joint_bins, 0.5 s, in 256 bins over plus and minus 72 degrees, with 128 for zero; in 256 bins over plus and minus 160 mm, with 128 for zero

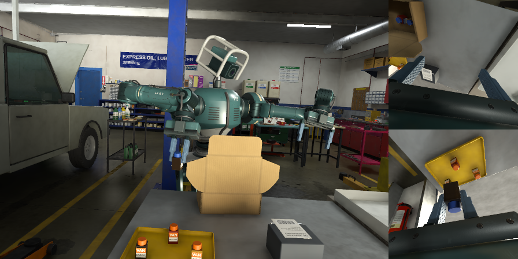R joints 109 62 -108 100 75 -80 74, 528 -380 1050, 33 -24 -91, 58 81 0, 29. L joints 82 54 -65 99 96 -91 21, 493 227 1088, 14 -31 -94, 42 88 -23, 110. Torso joints 430. Base. Camera 1301 -643 1243, -92 38 -12, 37 93 5

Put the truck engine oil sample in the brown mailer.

141 133 132 166 138 108 157 58 128 128 128 128 128 128 128 255 128 128 128 128
